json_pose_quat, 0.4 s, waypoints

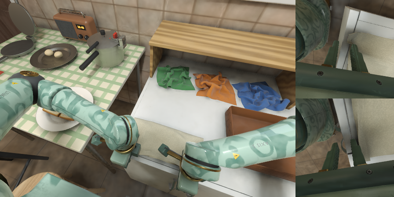R 301 -62 22, 0 1 -100, 100 0 0, 26. L 306 135 23, 1 0 -100, 100 0 1, 26. Base. Head 19 52. Camera 191 24 546, 59 20 -79, 32 -95 0
{"right": {"position": [0.301, -0.062, 0.022], "rotation": [0.003, -0.708, -0.706, 0.000], "gripper": 0.026}, "left": {"position": [0.306, 0.135, 0.023], "rotation": [0.002, 0.707, 0.707, 0.004], "gripper": 0.026}, "base": [0.000, 0.000, 0.000], "head": [0.324, 0.905]}

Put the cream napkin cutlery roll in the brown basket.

{"right": {"position": [0.300, -0.061, 0.037], "rotation": [0.002, -0.708, -0.706, 0.002]}, "left": {"position": [0.306, 0.137, 0.038], "rotation": [0.001, 0.707, 0.707, 0.004]}}
